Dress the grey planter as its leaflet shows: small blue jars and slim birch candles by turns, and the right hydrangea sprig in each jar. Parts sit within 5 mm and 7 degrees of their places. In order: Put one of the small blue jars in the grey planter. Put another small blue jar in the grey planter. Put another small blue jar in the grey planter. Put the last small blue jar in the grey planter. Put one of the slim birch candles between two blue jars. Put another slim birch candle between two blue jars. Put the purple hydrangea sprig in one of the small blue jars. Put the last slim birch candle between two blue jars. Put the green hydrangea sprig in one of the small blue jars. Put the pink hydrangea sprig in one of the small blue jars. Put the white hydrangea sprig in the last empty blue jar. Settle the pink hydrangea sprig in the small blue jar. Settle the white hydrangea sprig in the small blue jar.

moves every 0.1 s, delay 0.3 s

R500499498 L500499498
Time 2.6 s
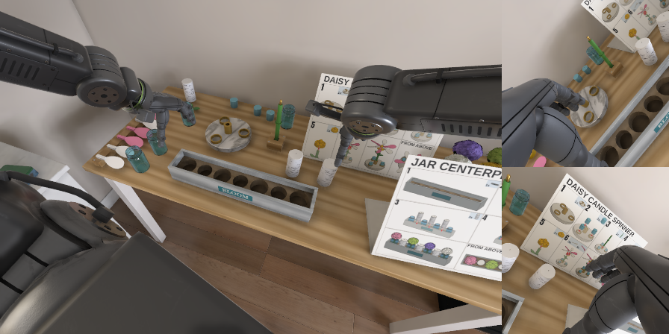C551 R549589337500600500555500584081t513490603i518589604m503590605r489590602l476588586e585519264 L455592353500600500445500416081t513510603i518411604m503410605r489410602l476412586e404502289 E533551

hold
Li501500500r500509501l500502501
Lm501500500r500536496l502520506
Li502500500m502500500r502554473l505545497
Lr502544457l506551473
Lr502520462l503532461
Ll502510471
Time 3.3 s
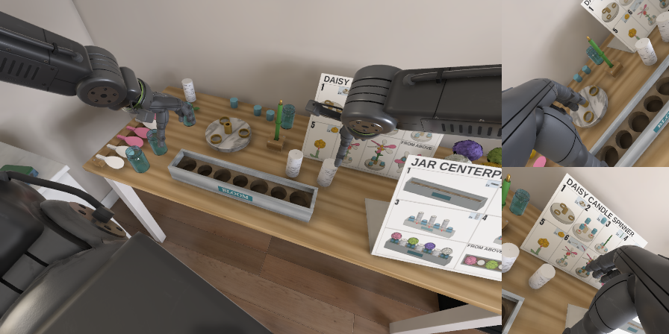C551 R549589337500600500555500584081t513490603i518589604m503590605r489590602l476588586e585519264 L455592353500600500445500416081t513510603i519411604m504411605r489447596l478435591e405501289 E533551

Ll501501488
Lr500499496l501500495
hold
Ri501500500r500491501l500498501 Lr500500498
Rm501500500r500464495l502480506 Lr500500499
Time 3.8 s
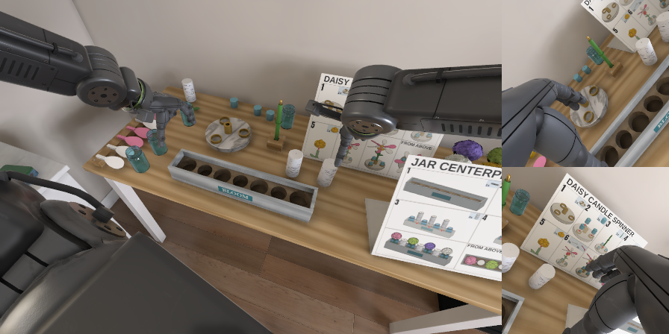C551 R549589337500600500555500584081t513490603i518589604m503590605r489590602l476588586e585519264 L455592353500600500445500416081t513511603i520411604m505411605r491467558l482468553e405501289 E533551

Ri502500500m502500500r502446473l505455497
Rr502457456l506449473
Rl503468461
Rl502490471
Rl501499488
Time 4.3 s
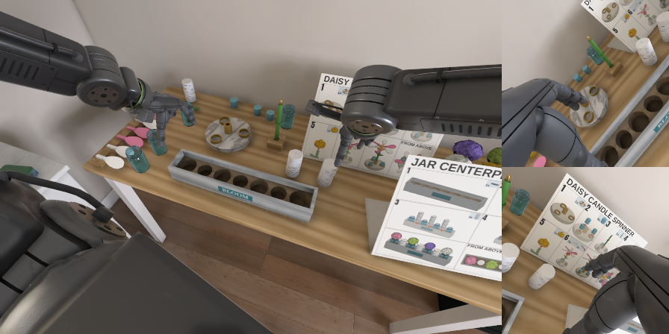C551 R549589337500600500555500584081t513490603i520589604m505590605r491536577l481543583e585519264 L455592353500600500445500416081t513511603i520411604m505411605r492466556l482467550e405501289 E533551

Rr500500496l501500495 Li500501500
Rr500500498l500500498 L505502498t500495501i500505501m500505500
Rr500500498l500500498 L511506498500502500500i500505501
Rr500500499l500500499 L524514497500504500500m500505500
L539523496500506500500t500495501i500503500m500501500l500500499
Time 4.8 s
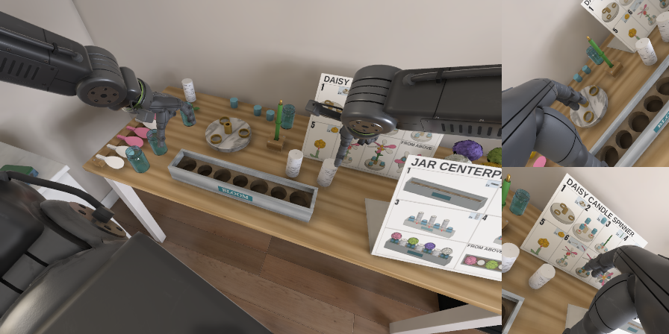C551 R549589337500600500555500584081t513489603i520589604m505590605r491533557l482532551e585519264 L455592353500600500445500416081t513510604i520413605m505412605r492466556l482467550e404502289 E533551

L553531495501508500500t500499500i500501500m500501500
Rr500501499 L564537495501510500500i500499500
L562535495501509499500
R501500499e500502501 L550529496501506499500e494635529
Re500501501 L538523496501504499500e503640510
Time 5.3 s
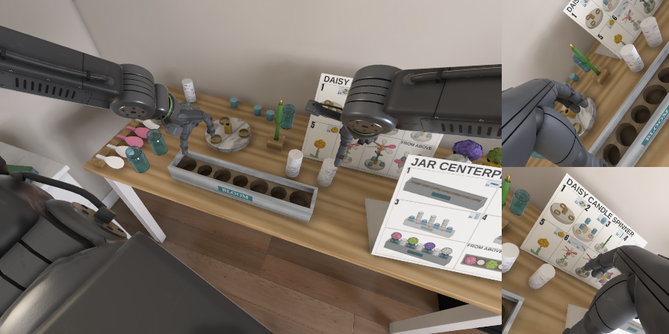C551 R549589337500600500555500584081t513489603i520589604m505590605r491533556l482532551e585519264 L472603352499600499437499422076t513504604i520417605m505416605r492466555l482467550e399522304 E533551

L534520496501504499500e517623503
L539522495501506499500e531599504
L548527494501508500500
L549527495501508500500
L541522495501506500500
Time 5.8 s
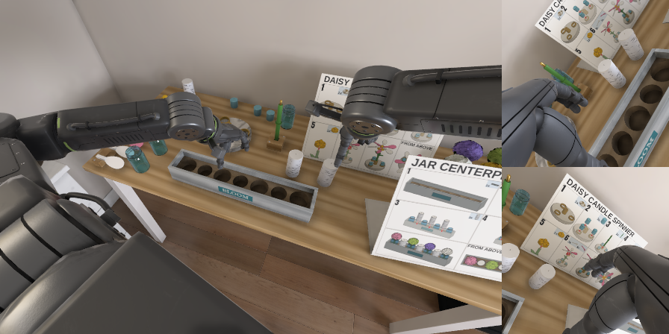C551 R549589337500600500555500584081t513489603i520589604m505590605r491534555l482532550e585519264 L490614351500600500432500427076t513505604i520416605m505416605r492466555l482467550e402573311 E533551

L526514496501504500500
L512506496
hold
L501500498
hold
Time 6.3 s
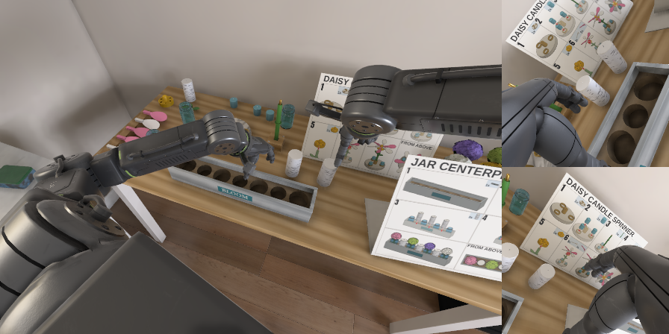C551 R549589337500600500555500584081t513489603i520589604m505590605r491534555l482532550e584519264 L504622350500600500426500433076t513505604i520416605m505416605r492466555l482467550e415591314 E533551

hold
hold
hold
L500498498
hold
L500498498
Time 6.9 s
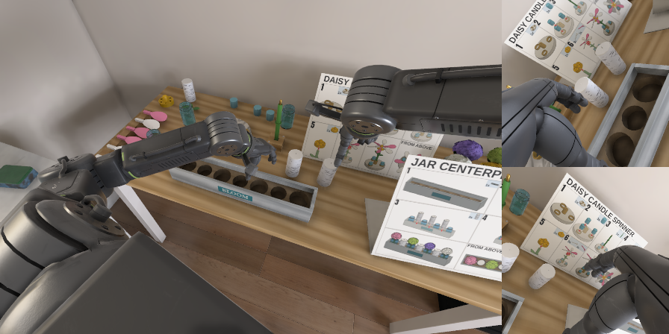C551 R549589337500600500555500584081t513489603i520589604m505590605r491534555l482532550e585519264 L505623350500600500426500433076t513505604i520416605m505416605r492466555l482467550e415591314 E533551

L500499498
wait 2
E498500
E482499
E453498
E419497
E393496
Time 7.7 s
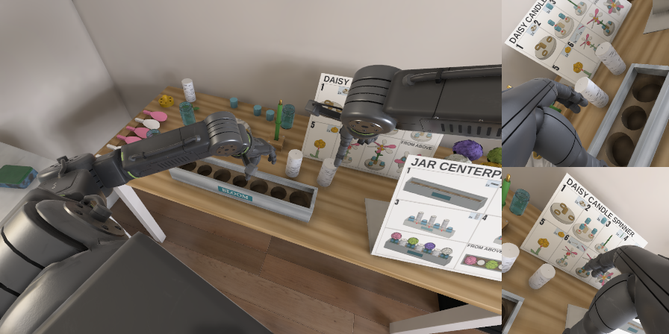C551 R548589337500600500554500584081t513489603i520589604m505590605r491534555l482532550e585519264 L504622349500600500426500433076t513505604i520416605m505416605r492466555l482467550e415591313 E533551

E384495
E394495
E422496
hold
hold
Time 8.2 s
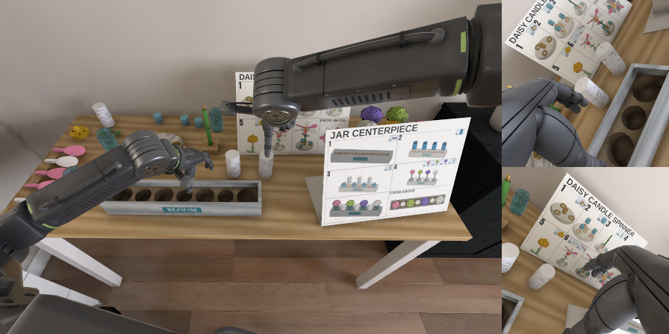C549 R495589347500600500510500599081t513489603i520589604m505590605r491534555l482532550e561519299 L450623339500600500465500407076t513505604i520416605m505416605r492466555l482467550e387591266 E506550

hold
hold
hold
hold
hold
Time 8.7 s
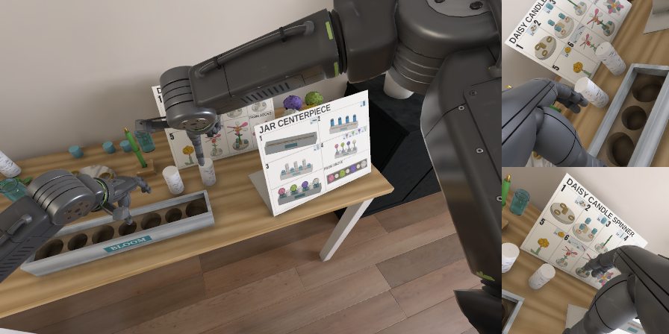C549 R471589344500600500489500599081t513489603i520589604m505590605r491534555l482532550e545519310 L429623326500600500485500401076t513505604i520416605m505416605r492466555l482467550e382591242 E494549

B501501502
B505503510
B511507521
B517512533
B522517544
B526520554
B530523562
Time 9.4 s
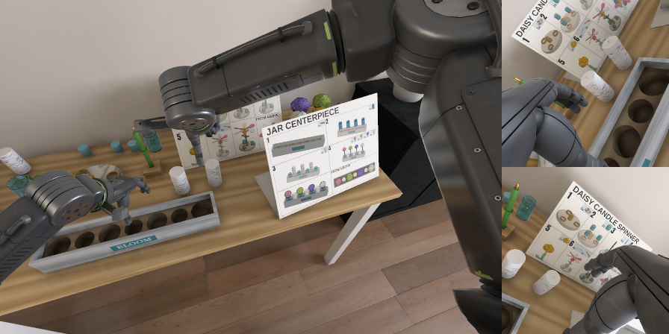C549 R471589345500600500489500599081t513489603i520589604m505590605r491534555l482532550e544520311 L428623326499600500485500401076t513505604i520416605m505416605r492466555l482467550e381592243 E494549

B533526569
B536528574
B537529577
B537530578
B537530577
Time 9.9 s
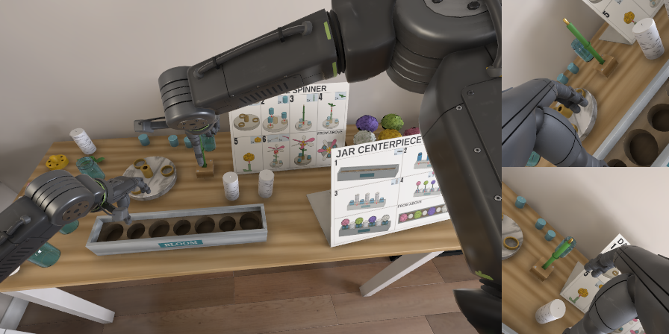C549 R471589344500600500489500599081t513489603i520589604m505590605r491534555l482532550e544519310 L428623326499600500485500401076t513505604i520416605m505416605r492466555l482467550e381591242 E494549

B536528575
B534526571
B531524564
B527521556
B523517546
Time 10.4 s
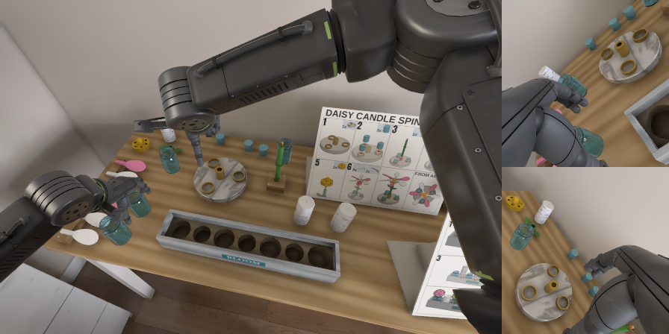C549 R471589344500600500489500599081t513489603i520589604m505590605r491534555l482532550e545519309 L429623326500600500485500401076t513505604i520416605m505416605r492466555l482467550e382591241 E494549

B518513536
B512509525
B506504513
hold
hold
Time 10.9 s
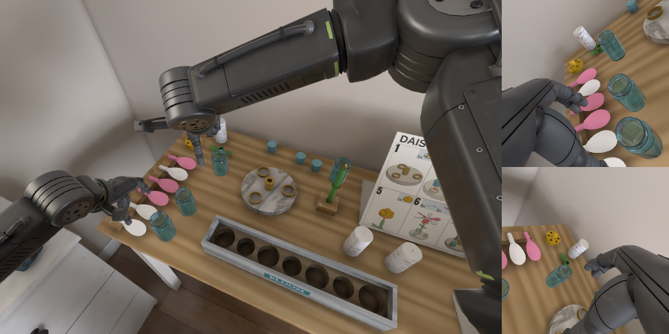C549 R472589344500600500489500599081t513489603i520589604m505590605r491534555l482532550e546519309 L429623325500600500485500401076t513505604i520416605m505416605r492466555l482467550e383591241 E494549

hold
hold
R499500500
hold
hold
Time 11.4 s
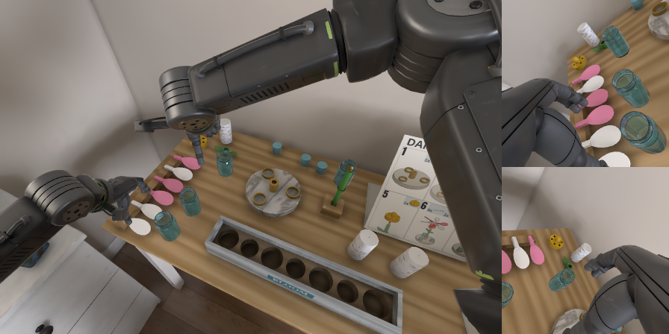C549 R471589344500600500489500599081t513489603i520589604m505590605r491534555l482532550e545519310 L429623326500600500485500401076t513505604i520416605m505416605r492466555l482467550e382591242 E494549

hold
hold
hold
R500500499i500499500 L500499500
R498505500500497500500t500505501i500495501m500495500 L496499503500498500500
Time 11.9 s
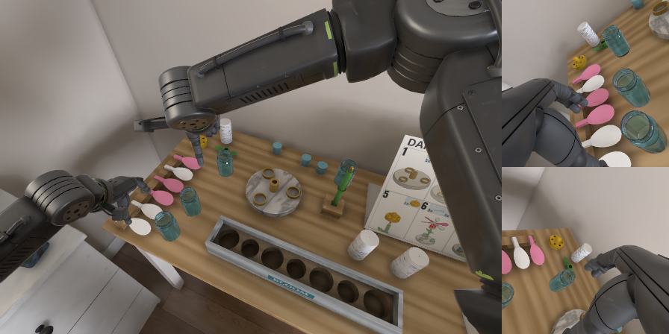C549 R471589344500600500489500599081t513489603i520589604m505590605r491534555l482532550e545519310 L429623326500600500485500401076t513505604i520416605m505416605r492466555l482467550e382591242 E494549

R495512501500493500500 L489499508500496500500
R489526502500486500500m500495500 L476499517500492500500
R483539504500480500500t500505501i500497500m500499500l500500499 L465500525500488500500
R478551505500474500500t500501500i500499500m500499500 L456500531500485500500
R475557507500471501500e492550513 L455499532501484500500
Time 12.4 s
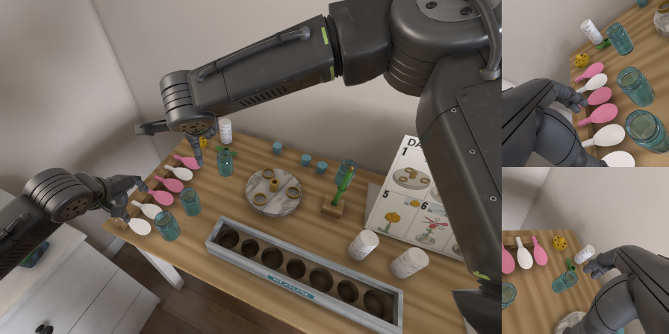C549 R469593345500600500482500598078t513494604i520584605m505585605r491534555l482532550e544522311 L425623329500600500489500401076t513505604i520416605m505416605r492466555l482467550e382591243 E494549

R473560507501469501500i500501500e491555511 L463499526501487501500
R473561507501469501500e490562508 L474499518501491501500
R474559506501470501500e487559504 L487498509
R477554505501472502500
R482541504501478502500e485542498 L499498500
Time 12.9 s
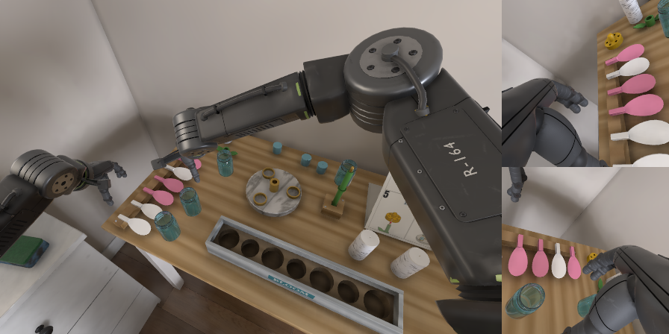C549 R458616347501600499445501583076t513495604i520583605m505584605r491534555l482532550e540541316 L409623340500600500508500400076t513505604i520416605m505416605r492466555l482467550e383591247 E494549

R488528503501485501500e492534496 L500499499500499500500
R494515501501492501500
L501499499
hold
hold
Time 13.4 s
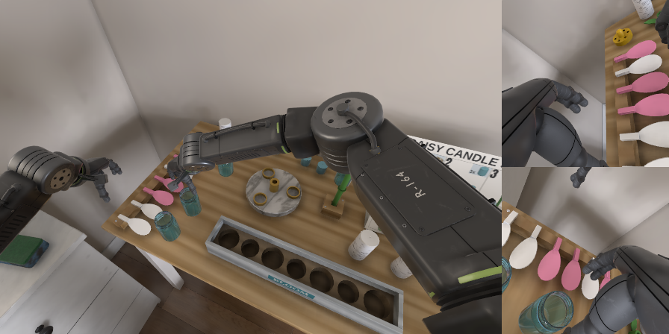C549 R451633349501600500423501563076t513495604i520583605m505584605r491534555l482532550e535559315 L407623341500600500510500401076t513505604i520416605m505416605r492466555l482467550e384591248 E494549

hold
hold
hold
R502499498
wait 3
R502505499t500504500i500497500m500497500
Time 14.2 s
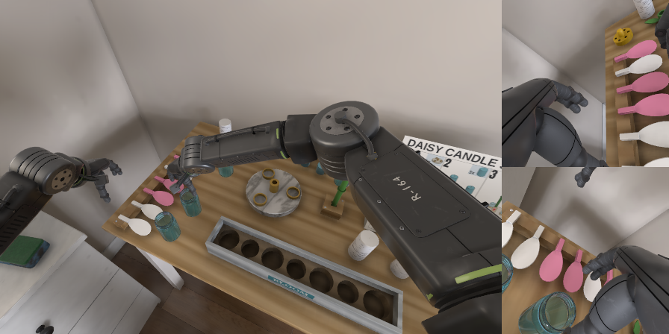C549 R451634349500600500422500563076t513495604i520583605m505584605r491534555l482532550e536560315 L407624341500600500510500401076t513505604i520416605m505416605r492466555l482467550e384591248 E494549

R503513499t500506500i500495500m500492500
R503520499i500495500m500495500e499520497
R502524499t500506500i500495500m500495500e500526495
R502523499i500495500m500496500e499527495
R502520498t500510501m500495500e498523495
